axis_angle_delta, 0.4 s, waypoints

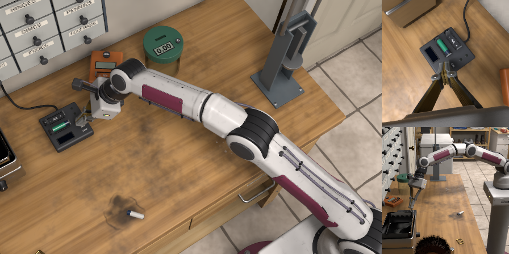R 720 421 62, 26 45 -85, 90 -42 6, 0. Camera 73 590 1319, 33 -30 -89, -56 -83 8

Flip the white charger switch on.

position: 0.6 0.0 -0.8; rotation: -0.74 0.67 -0.03 0.3; gripper: 0.0
